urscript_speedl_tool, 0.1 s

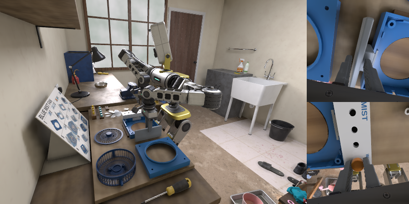R -51 419 958, 0 100 0, -52 0 85, 22. L -13 427 697, 1 100 1, -40 0 92, 24. Base. Camera 514, 1 36 93, 100 -3 0

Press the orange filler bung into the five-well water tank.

speedl(in_tool([0.000, 0.000, 0.030, 0.00, 0.00, 0.00]), a=5) # right
rq_move(233) # right
speedl(in_tool([0.000, 0.000, 0.000, 0.00, 0.00, 0.00]), a=5) # left
rq_move(199) # left
set_base([0.000, 0.000, 0.00])
